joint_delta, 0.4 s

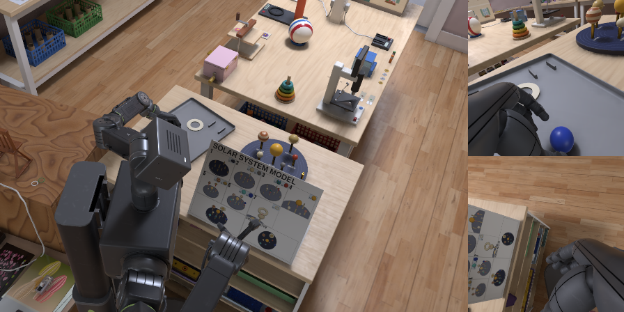R joints -14 119 60 133 -32 67 -62, 269 -84 458, -30 83 -47, 54 -26 -80, 81, tips 13 -10 103, 18 89 104, 3 90 105, -11 90 102, -24 88 86. L joints 113 147 -116 66 126 -60 -44, 37 664 40, 32 -36 -87, -75 -66 0, 28, tips 13 -12 104, 13 -67 105, 5 -37 62, -8 -34 56, -18 -33 50. Torso joints 714. Base. Camera 207 -700 1444, 5 67 -74, 99 4 10

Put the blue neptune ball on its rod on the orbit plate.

R500500500499501501500500t500500500i500500500m500500500r500500500l500500500 L501500465507521531484499t500500500i500500500m500500500r500500499l500500500 B500500500
